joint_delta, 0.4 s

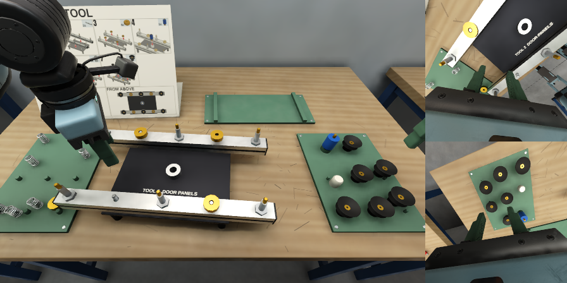R joints 123 73 -74 115 -80 107 -131, 422 -380 1018, 0 0 -100, 9 100 0, 47. L joints 125 47 -81 120 100 -99 11, 428 194 991, 1 0 -100, -89 -46 0, 44. Torso joints 383. Base. Head 0 50. Camera 200 0 1281, 65 0 -76, 0 -100 0

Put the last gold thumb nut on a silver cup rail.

R497500498501498497500500 L487631517558509485260500 T502 B500500500
